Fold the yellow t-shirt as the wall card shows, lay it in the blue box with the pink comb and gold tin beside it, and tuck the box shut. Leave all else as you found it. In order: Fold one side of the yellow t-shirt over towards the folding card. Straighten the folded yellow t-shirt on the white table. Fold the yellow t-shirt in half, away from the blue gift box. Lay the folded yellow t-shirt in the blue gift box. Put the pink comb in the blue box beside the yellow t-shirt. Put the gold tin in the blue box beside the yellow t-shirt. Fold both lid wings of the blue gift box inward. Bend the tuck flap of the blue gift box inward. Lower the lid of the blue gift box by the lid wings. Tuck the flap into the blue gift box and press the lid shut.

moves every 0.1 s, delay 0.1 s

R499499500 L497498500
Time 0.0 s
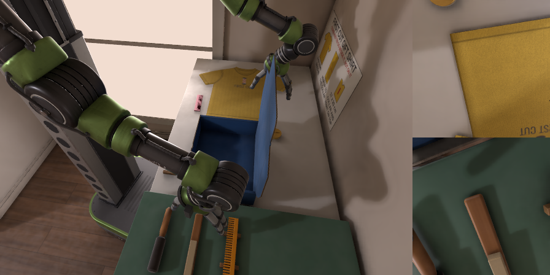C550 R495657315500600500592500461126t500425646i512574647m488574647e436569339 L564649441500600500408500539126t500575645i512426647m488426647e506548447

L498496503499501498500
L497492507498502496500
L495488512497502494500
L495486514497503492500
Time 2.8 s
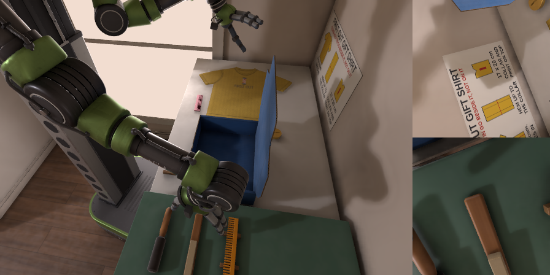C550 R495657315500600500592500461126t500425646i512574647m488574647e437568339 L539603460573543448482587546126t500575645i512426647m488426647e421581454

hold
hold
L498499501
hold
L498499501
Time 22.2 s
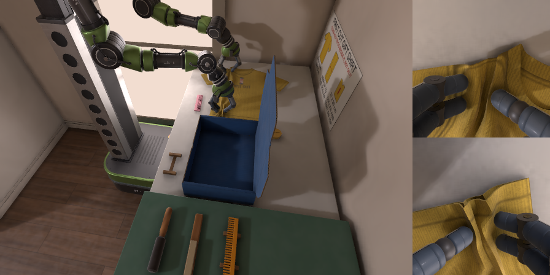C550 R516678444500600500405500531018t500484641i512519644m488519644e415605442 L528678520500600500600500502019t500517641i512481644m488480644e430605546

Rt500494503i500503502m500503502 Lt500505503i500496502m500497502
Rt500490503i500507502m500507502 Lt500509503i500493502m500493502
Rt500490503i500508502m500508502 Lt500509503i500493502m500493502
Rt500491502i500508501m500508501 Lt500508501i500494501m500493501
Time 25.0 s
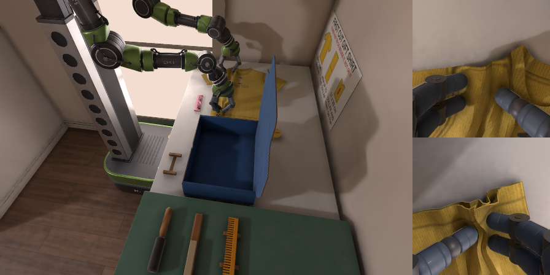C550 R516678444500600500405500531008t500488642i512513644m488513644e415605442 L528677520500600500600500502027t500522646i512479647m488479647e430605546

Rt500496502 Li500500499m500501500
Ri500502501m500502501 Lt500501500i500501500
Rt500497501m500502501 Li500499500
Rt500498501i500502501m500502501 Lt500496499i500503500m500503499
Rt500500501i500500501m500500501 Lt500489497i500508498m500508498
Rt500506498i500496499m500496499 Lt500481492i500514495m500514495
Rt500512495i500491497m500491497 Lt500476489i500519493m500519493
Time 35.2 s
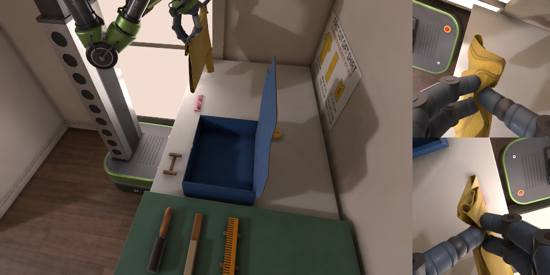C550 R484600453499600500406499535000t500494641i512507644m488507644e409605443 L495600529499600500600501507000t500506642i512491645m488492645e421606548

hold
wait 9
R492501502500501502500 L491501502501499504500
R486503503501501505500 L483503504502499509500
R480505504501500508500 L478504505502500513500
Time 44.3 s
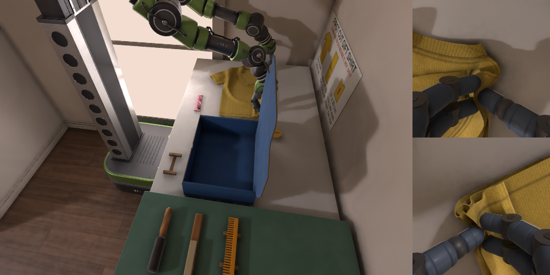C550 R560674442501600494411504545000t500494641i512507644m488507644e467577446 L571674517500600500600500506000t500506642i512491645m488492645e475587536

R507498498496500494500 L510500499
R507499499497500494500 L510500499
R506499499497499493500 L510500499
R506498499497499493500 L510500499
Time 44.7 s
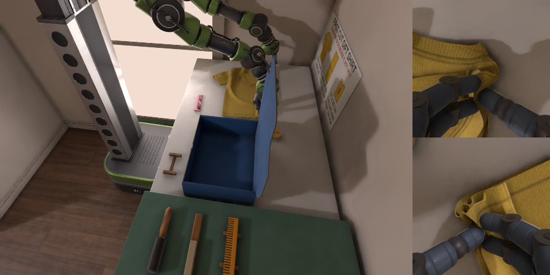C550 R563675441507599491411510545000t500494641i512507644m488507644e470574447 L575675517500600500600500506000t500506642i512491645m488492645e479583535

R504498499497499494500 L509499498
L505498499
L502498500
L499498500
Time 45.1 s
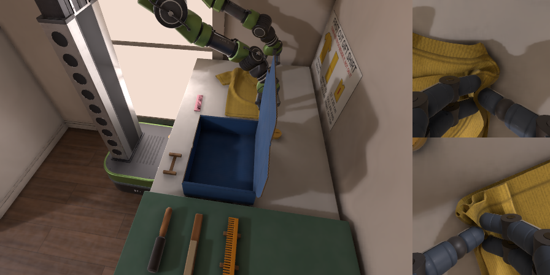C550 R565675441513598488411517543000t500494641i512507644m488507644e472572448 L578675517500600500600500506000t500506642i512491645m488492645e487576533

hold
hold
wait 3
R497497498
hold
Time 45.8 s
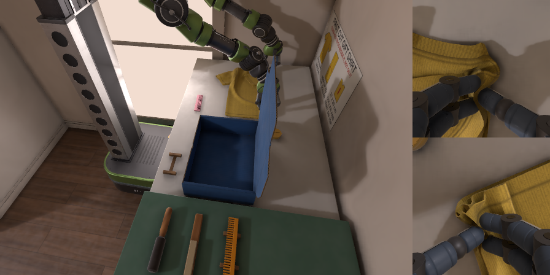C550 R565675441513598488412517543000t500494641i512507644m488507644e473571448 L578675516500600500600500506000t500506642i512491645m488492645e488574533

R497497498
hold
R497497499
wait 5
Rt500513494i500489495m500489495 Lt500487493i500513494m500512495
Rt500499499i500501499m500501499 Lt500501499i500501498m500500499
Rt500483503i500516502m500516502 Lt500517503i500486501m500485501
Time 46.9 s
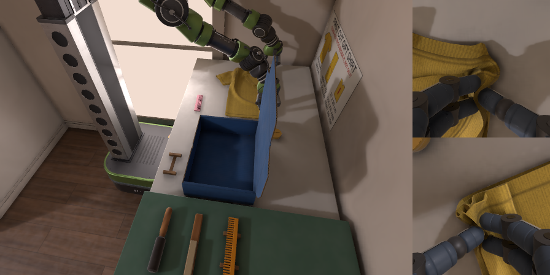C550 R565674441513598488412517543000t500494641i512507644m488507644e473571448 L578675516500600500600500506000t500506642i512491645m488492645e488574533

Rt500477504i500520502m500520502 Lt500523504i500481502m500480502
Rt500478504i500519502m500519502 Lt500521504i500482502m500481502
Rt500489502i500510501m500510501 Lt500511502i500490501m500490501
Rt500497500
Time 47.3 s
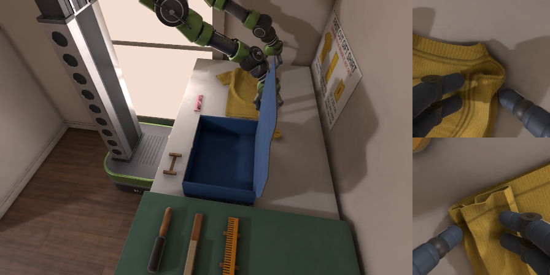C550 R565674441513598488412517543037t500472645i512526646m488526646e473571448 L578675516500600500600500506037t500528646i512474646m488474646e488574533

Ri500501500m500501500
R497496500e494507500 L497497501
R497494500e488515499 L497495501
R496494500500500499500e486516499 L497494501
Re491510499
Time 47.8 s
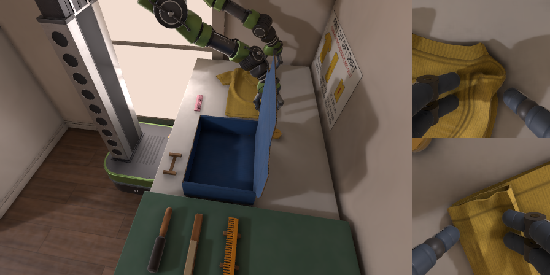C550 R566674441513598488412517543040t500471645i512528647m488528646e469575448 L579675517500600500600500506041t500529646i512472647m488472646e487576533

L497496500
hold
hold
hold
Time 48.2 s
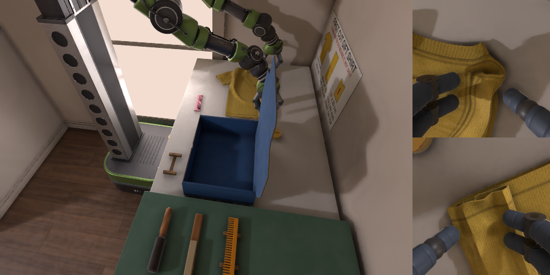C550 R565673441514598488412518543040t500471645i512528647m488528646e468576448 L578674517500600500600500506041t500529646i512472647m488472646e487576533

hold
hold
R497497500 L496497500
L496496500
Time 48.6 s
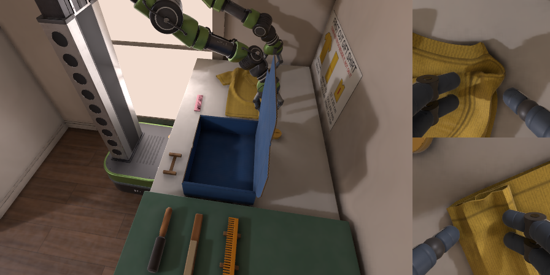C550 R565673441514598488412518543040t500471645i512528647m488528646e468576448 L578674517500600500600500506041t500529646i512472647m488472646e486576533

hold
hold
hold
hold
R494489503498500500500 L494489501
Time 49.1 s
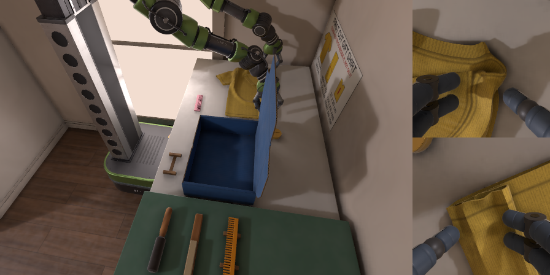C550 R565673441514598488412518543040t500471645i512528647m488528646e468576448 L578673516500600500600500506041t500529646i512472647m488472646e485577533

R490481506497500501500 L489479501
R483475508 L482471501
R478472508500499502500 L476466501
R472473507503498504500 L471465501
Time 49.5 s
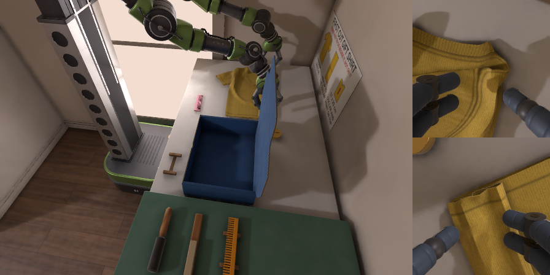C550 R563669442513598485412518543040t500471645i512528647m488528646e460583448 L576669517500600500600500506041t500529646i512472647m488472646e478584535

R467474505505498505500 L466465500
R462475503507497506500 L461466500
R459475502507497506500 L457467500
R458474502506497505500 L454470501
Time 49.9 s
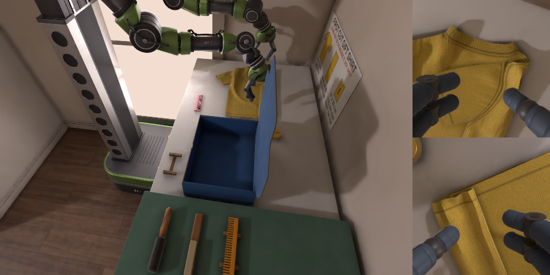C550 R553660444509599490410512542040t500471645i512528647m488528646e447593446 L565657517500600500600500506041t500530646i512472647m488472646e463594538

R459474502505496504500 L453472501
R460474501504496503500 L453476500
R462475500503496503500 L454479500
R465476499502496503500 L455483500
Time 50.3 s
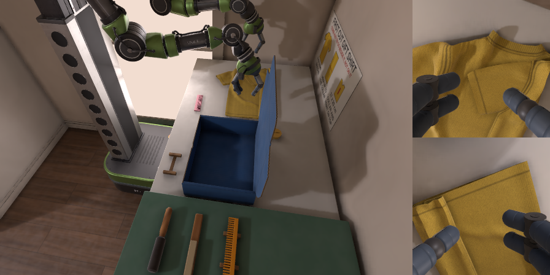C550 R539652445504600497408505538040t500471645i512528647m488528646e434599444 L550647517501600500600499506041t500530646i512472647m488472646e449601540

R467478499502496503500 L457486500
R471480498502496503500 L461489500
R474483498 L466491501
R483488499501498502500 L477494500
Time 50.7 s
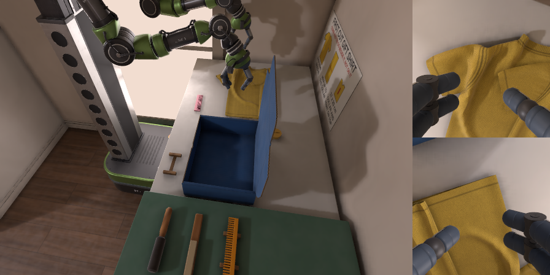C550 R527643444501600499406501534040t500471645i512528647m488528646e424603442 L534642517500600500600500506041t500530646i512472647m488472646e435604544

L487497500
hold
hold
R499500500
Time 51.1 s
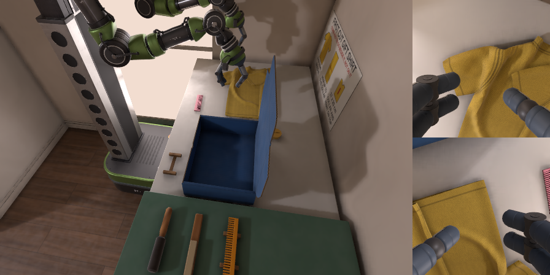C550 R524641444500600500405500532040t500471645i512528647m488528646e423603442 L529641517500600500600500506041t500530646i512472647m488472646e433605544

hold
hold
hold
R500500501 L500501500
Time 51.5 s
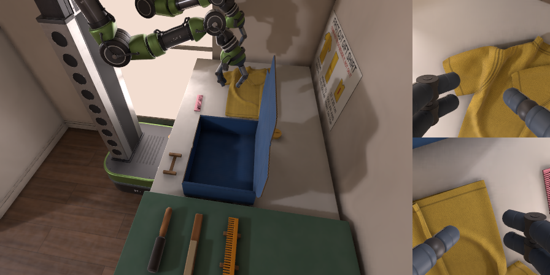C550 R523641444500600500405500532040t500471645i512528647m488528646e422603442 L530641517500600500600500506041t500530646i512472647m488472646e433605544

R500501501 L501501500
hold
hold
hold
